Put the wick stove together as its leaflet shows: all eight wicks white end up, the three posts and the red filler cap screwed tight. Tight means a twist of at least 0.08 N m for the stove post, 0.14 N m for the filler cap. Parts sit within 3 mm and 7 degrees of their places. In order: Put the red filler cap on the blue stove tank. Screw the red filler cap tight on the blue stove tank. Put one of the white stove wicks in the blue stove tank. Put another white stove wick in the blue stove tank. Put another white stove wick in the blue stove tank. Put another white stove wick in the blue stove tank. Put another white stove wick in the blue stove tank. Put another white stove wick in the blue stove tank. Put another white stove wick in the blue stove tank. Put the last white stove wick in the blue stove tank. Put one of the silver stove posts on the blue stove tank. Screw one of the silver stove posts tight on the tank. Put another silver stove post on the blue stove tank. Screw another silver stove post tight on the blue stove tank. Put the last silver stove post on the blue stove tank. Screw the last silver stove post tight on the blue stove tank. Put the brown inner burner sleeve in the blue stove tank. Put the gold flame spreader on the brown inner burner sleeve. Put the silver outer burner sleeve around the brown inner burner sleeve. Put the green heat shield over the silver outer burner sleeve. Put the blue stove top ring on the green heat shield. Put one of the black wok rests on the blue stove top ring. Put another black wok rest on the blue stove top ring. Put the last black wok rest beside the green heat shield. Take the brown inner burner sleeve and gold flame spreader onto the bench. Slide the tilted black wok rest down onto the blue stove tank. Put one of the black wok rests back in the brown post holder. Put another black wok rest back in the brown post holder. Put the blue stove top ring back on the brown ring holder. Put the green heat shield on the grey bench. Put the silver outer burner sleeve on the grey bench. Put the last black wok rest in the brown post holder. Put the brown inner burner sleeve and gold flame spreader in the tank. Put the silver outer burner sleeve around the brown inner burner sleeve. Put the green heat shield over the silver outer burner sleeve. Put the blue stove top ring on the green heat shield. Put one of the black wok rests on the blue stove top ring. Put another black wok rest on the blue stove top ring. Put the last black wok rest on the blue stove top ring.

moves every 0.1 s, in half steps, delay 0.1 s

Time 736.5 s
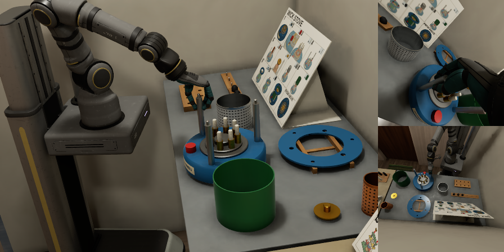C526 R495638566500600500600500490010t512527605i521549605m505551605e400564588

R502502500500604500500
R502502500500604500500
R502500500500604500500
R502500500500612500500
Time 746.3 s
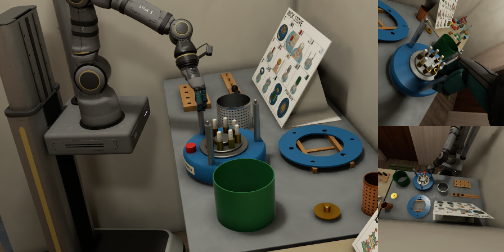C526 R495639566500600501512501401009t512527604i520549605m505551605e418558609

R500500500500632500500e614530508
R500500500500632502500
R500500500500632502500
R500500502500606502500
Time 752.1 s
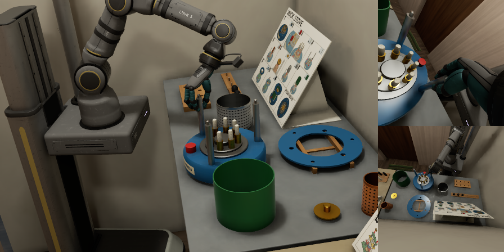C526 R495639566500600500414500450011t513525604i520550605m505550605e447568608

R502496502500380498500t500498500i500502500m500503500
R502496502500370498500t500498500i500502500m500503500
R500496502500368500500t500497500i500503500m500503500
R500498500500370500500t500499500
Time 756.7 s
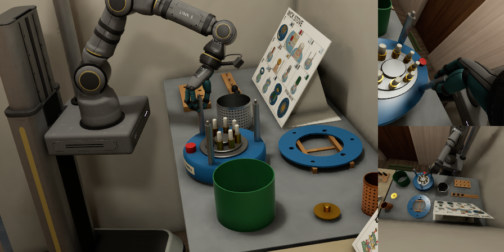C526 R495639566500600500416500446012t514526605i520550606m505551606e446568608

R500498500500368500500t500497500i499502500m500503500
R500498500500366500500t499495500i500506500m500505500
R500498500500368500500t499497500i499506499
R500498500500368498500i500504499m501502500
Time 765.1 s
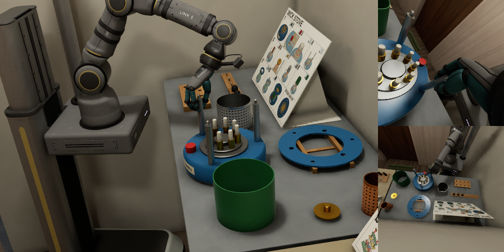C526 R495639566500600500412500452009t508528604i520548605m506551605e447568608

Rt505509498i499496499m500494498
Rt499500500i500499500m500499500
R500500502500476500500t500499500i500501500m500501500
R500500502500434500500t500498500i500501500m500502500
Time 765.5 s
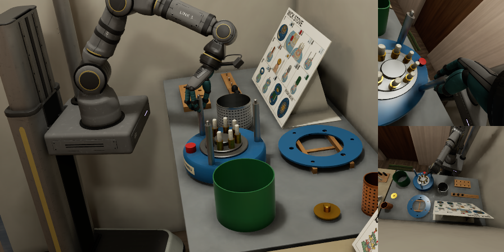C526 R495639566500600500413500452011t508527604i521549606m506552606e447568608

R500496502500396498500t500498500i499502500m500502500
R500496502500376500500t500498500i499502500m500503500
R500494502500394500500t505505501i499498500m500499500
R500496502500434500500
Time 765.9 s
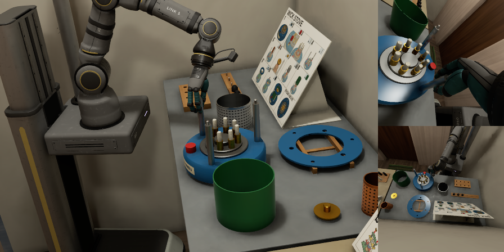C526 R495639566500600500455500411016t508525604i520552606m505554606e437563610

R500496500500472500500i500497499m500499499
Rt502504499i499494498m500497499
Rt502511496i499491497m500494498
Rt502518493i498488496m499491497
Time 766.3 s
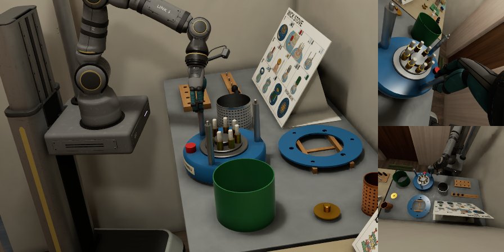C526 R495639566500600500474500404012t511527605i520552606m506553605e430561610

R502498498500524500500t502517494i498489496m499493497
R502498498500566500500t501513495i498491497m500495497
R500498498500606500500m500495498
R500498500500626500500t503514495
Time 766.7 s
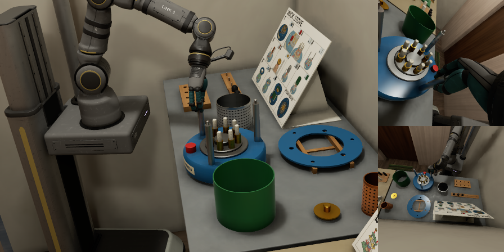C526 R495639566500600500453500412009t509528604i521550606m505552605e433562610

R500498500500606500500t505513496
R500498500500564500500t507512497
Rt508512497
Rt509512496m500493497
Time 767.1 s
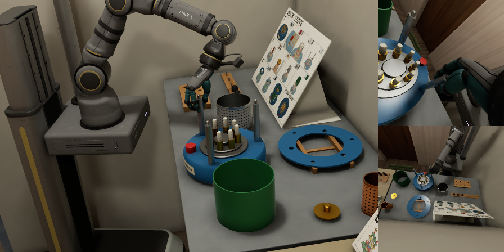C526 R495639566500600500413500451008t506530603i521549605m505552605e447568608

Rt510514496i497491497m500492497
Rt510516494i497490496m500492496
Rt505508498i498495498m500496498
R500496500t499500500i500500499m499500500
Rt500499500i500501500m500501500
Rt500498500i500501500m500502500
Rt501498500i500502500m500502500
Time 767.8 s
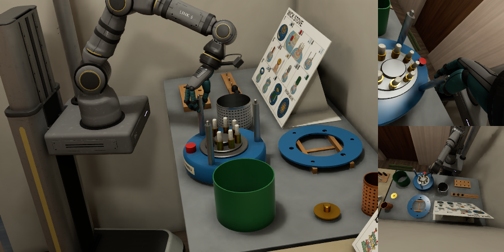C526 R495639566500600500413500451010t505529604i522551605m505553605e447568608

Rt501497500i500502500m500503500
Rt503492500i499509499m500507500
Rt505493501m500505500
Rt505494501i499505500m500503500
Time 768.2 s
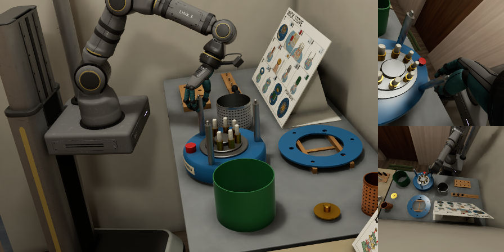C526 R495639566500600500413500452017t506525604i522554605m505557605e447568608

Rt504497501
hold
Rt502500500
R500490500t501500500i499500500
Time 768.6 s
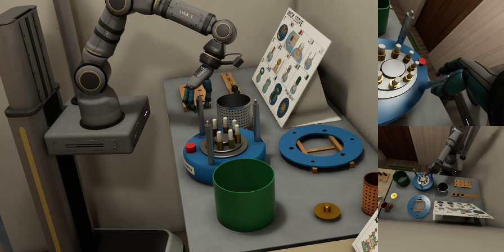C526 R495639566500600500413500452027t512519605i521559605m505560605e447568608

R500474500
R500452498
R500436498
R502430498t500495500i500505500m500505500
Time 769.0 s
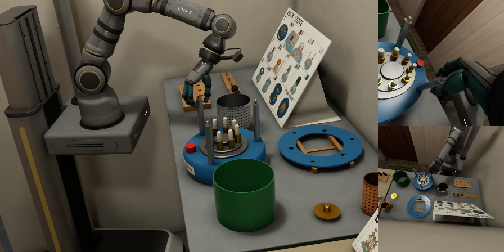C526 R495633566500600500413500452027t512519605i520559605m505560605e446567608

R504438497500498502500t500489500i500511500m500511500
R511460494500492502500t500484500i500515500m500515500
R520486490500482502500t501482500i500517500m500517500
R534508487500472500500t501485500i500514500m500514500
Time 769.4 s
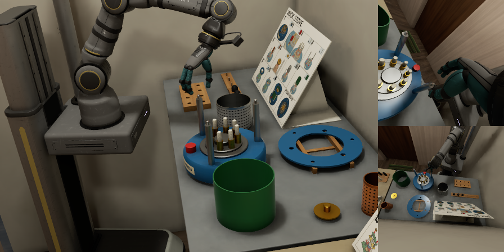C526 R496624566500600500414500449051t512508605i520572606m505572606e444567608

R546524483500462500500
R557534479500452498500
R564542473500444500500
R566544473500442498500
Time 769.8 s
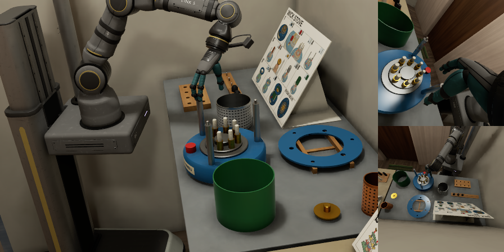C526 R504628563500600500428500430074t513496605i520583606m506583606e448568608

R564542473500444500500
R557536477500450498500
R547530482500460498500
R532522488500472498500
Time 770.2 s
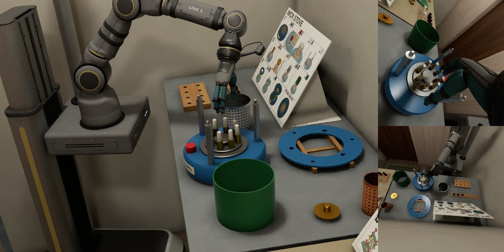C526 R515635558499600500455500411074t513495605i520583606m505583605e452571607

hold
hold
hold
hold
R500496500
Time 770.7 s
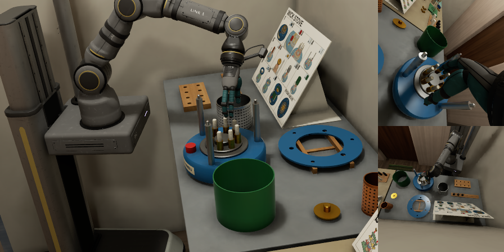C526 R518637557500600500463500407074t513495605i520583606m506583605e453572607

R500484500e501484504
R500466498500498500500e501466504
R502446498e500450502
R500436498e498446500
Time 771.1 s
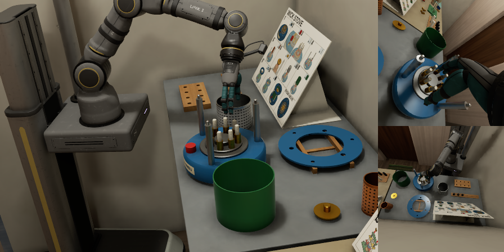C526 R518633557500600500463500407074t513495605i520583606m505583605e453570607

R500438500e498448500
R500446500e500450500
R500450500e500450500
R500454498e502450500
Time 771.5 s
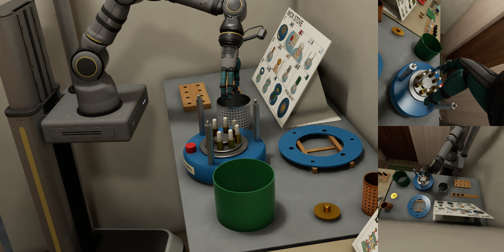C526 R518623557500600500464500407074t513495605i520583606m505583605e452561607

R500464498e504452499
R500480500
hold
hold
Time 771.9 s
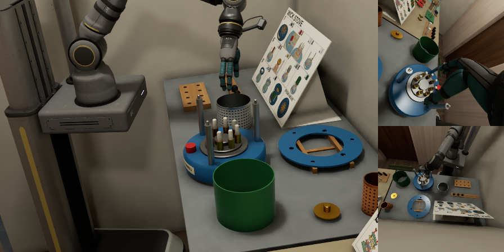C526 R518617557500600500464500407074t513495605i520583606m505583605e453552607

hold
hold
hold
B502497500
B508490500
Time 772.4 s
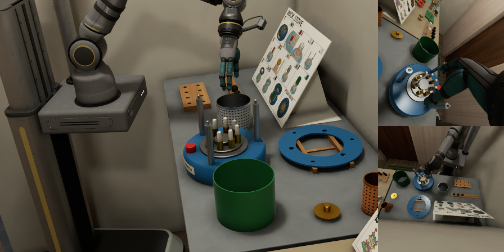C526 R518617557500600500464500407074t513495605i520583606m505583605e453552607

B515479500
B523469500
B530460499
B536453499
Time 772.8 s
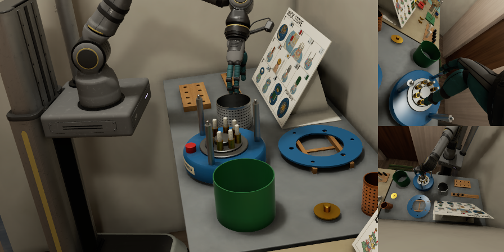C526 R523617547500600500464500407074t513495605i520583606m505583605e457552599

B539447499
B541445500
B541445500
B539448499
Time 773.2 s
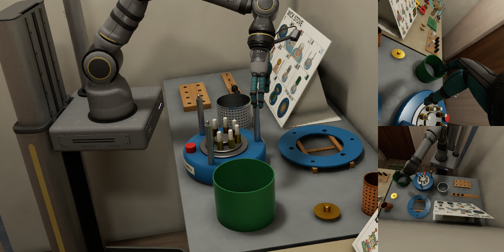C526 R537617524500600500464500407074t513495605i520583606m506583605e470552577

B535452499
B531459500
B525467500
B517477500
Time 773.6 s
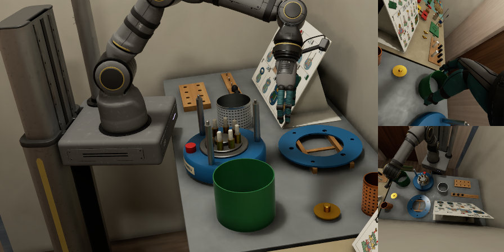C526 R548617503500600500463500407074t513495605i520583606m505583605e482552556

R498498502 B508488500
hold
hold
hold
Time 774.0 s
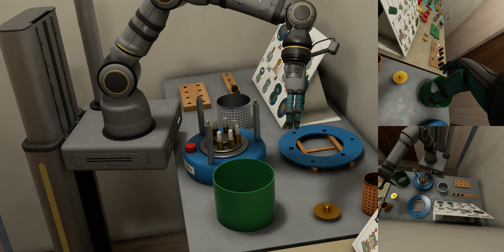C526 R550617499500600500463500407074t513495605i520583606m505583605e485552549

hold
R511506494500490500500
R523512491500480500500
R538522484500468500500
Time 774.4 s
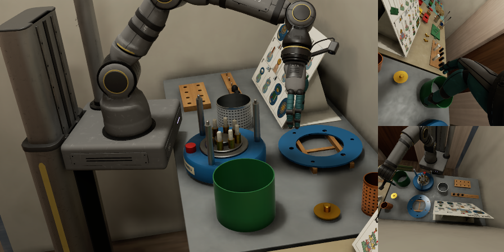C526 R551618499500600500466500406074t513495605i520583606m505583605e485552549

R549528480500458500500
R560536476500448500500
R572540471500438500500
R583548467500428498500
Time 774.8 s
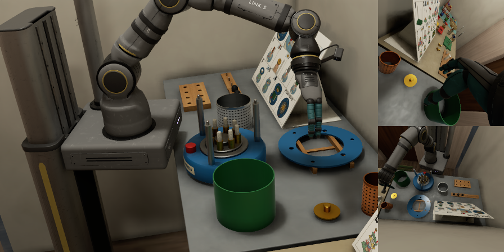C526 R560623495499600500492500400074t513495605i520583606m505583605e488555548

R591552463500420498500
R594554463500418498500
R593554463500418498500
R585550467502426498500
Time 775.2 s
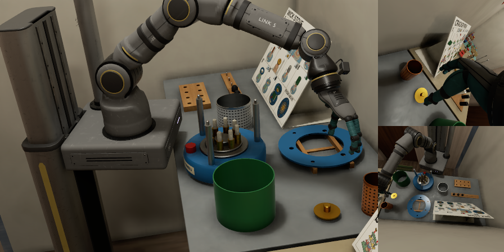C526 R576632489499600500538500408074t513495605i520583606m505583605e493561541

R576544470502432498500
R564538475502444498500
R553536477499454496500
R537532482499468496500
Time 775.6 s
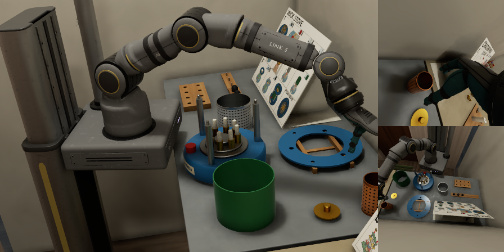C526 R589640485498600500571501430074t513495605i520583606m505583605e498573530

R524528487499480496500
R511520494500490498500
R506512499502494500500
R502504500
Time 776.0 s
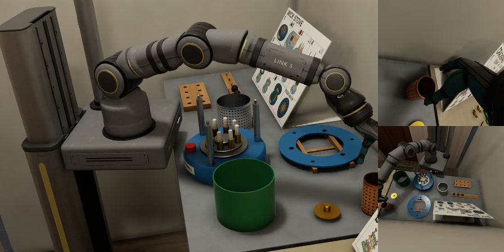C526 R593645483500600500579500439074t513495605i520583606m505583605e500581525

hold
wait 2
R500508502
R499520504
R499532506
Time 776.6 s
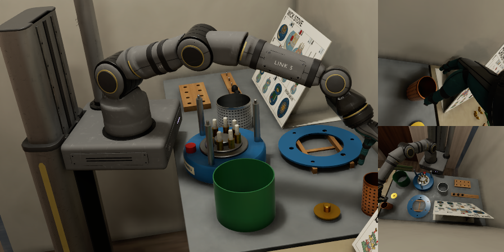C526 R593645483500600500580500440074t513495605i520583606m505583605e500582525

R499538506498500498500
R499540504
R500538502t500502500i500498500m500498500
R500530500t500504500i500496500m500496500
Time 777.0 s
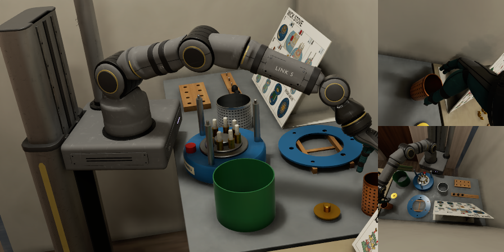C526 R593652484500600500580500440074t513495605i520583606m505583605e501583525

R500522500m500495500
Rt499503500i500496500m500495500
Rt499503500i500496500m500495500
Rt500503500m500495500
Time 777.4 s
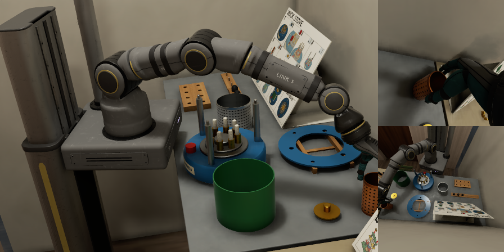C526 R593656484500600499580499440066t513500605i520579606m505578605e501585525

Rt500503500i500497500m500495500
Rt500503500i500497500m500495500
Rt500503500i500496500m500495500
Rm500495500
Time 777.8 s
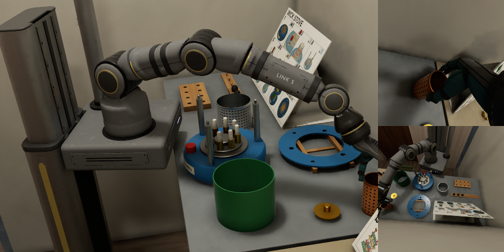C526 R593656484500600499580499440057t513503605i520574606m505572606e501585525

Rt500498500i500496500m500499500
Ri500496500
R500498500i500496500m500501500
R498486500500502500500t500498500i500496500
R493472505500504500500i500496500
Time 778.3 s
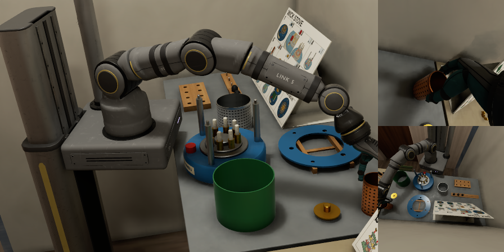C526 R593656484500600499580499440056t513501605i520569606m505571606e501585525

R477462517500510500500t500502500i500499500m500498500
R461460530500518500500t500508500i500498499m500495499
R442462544500528500500t501514500i500496499m500493498
R427460553500536500500t501514499i500494499m500492498
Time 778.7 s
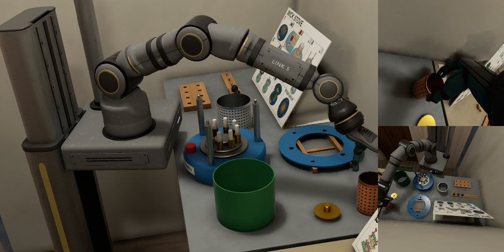C526 R589650487500600499575499434050t513504605i520566605m505568605e500577529

R414458560502540500500t500498499i500499500m500499500
R407456566502544500500t499499499i500496500m500497501e455416578
R406458568500546502500t499503500m500497501
R406458570500546502500t500505500i500496500
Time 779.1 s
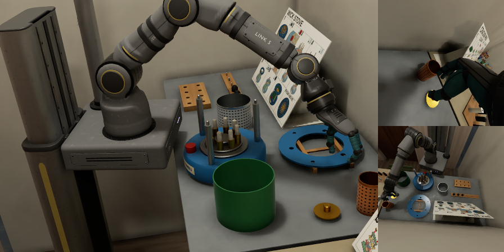C526 R574643498502600500557499418040t513509604i520562605m505563605e493561542

R406458570500546502500t500506500i500497500m500496500
R404458570500546502500t500505500i500497500m500496500
R404460570500546502500t500505500i500497500m500496500
R404460570500546502500t500504500i500497500m500496500
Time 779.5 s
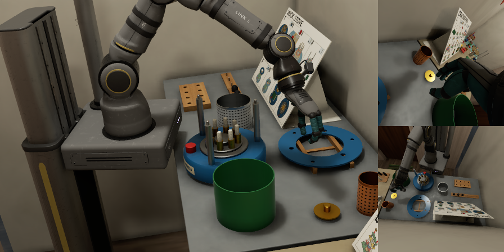C526 R557636510502600500532499405028t513516604i520557605m505558605e483550554

R406460570500546502500t500504500i500497500m500496500
R406458570501546504500t500504500i500497500m500496500
R406458568501546504500t500504500i500497500m500496500
R406460568501546504500t500504500i500497500m500496500
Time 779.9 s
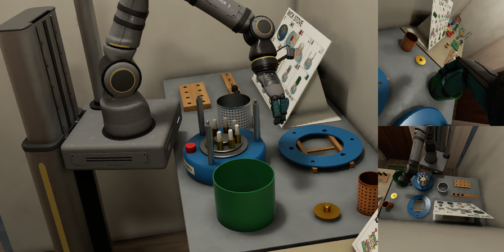C526 R541629523502600500505499400020t513521604i520554605m505553605e470543558

R406464570500546502500t500504500i500497500m500496500
R408468570500546502500t500504500i500497500m500496500
R411476567500544502500t500504500i500497500m500496500
R417484562500540502500t500504500i500496500m500495500
